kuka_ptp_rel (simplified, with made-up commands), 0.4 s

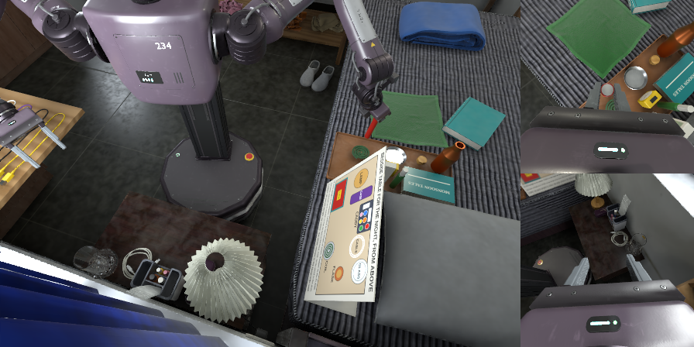R joints 72 131 -80 138 -42 35 -124, 306 -324 356, 40 58 -71, 82 -57 0, 70. L joints 67 137 -103 114 -60 -30 5, 17 677 235, -28 49 -82, 88 48 -1, 23. Torso joints 509. Base. Camera 717 295 973, -51 -3 -86, -4 100 -1

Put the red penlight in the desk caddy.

R: PTP_REL {A1 0.02, A2 0.00, A3 0.06, A4 0.06, A5 -0.03, A6 -0.03, A7 0.07}
L: PTP_REL {A1 -1.75, A2 -1.43, A3 8.75, A4 5.12, A5 -6.21, A6 10.77, A7 -10.47}
L: GRIP(14.6)
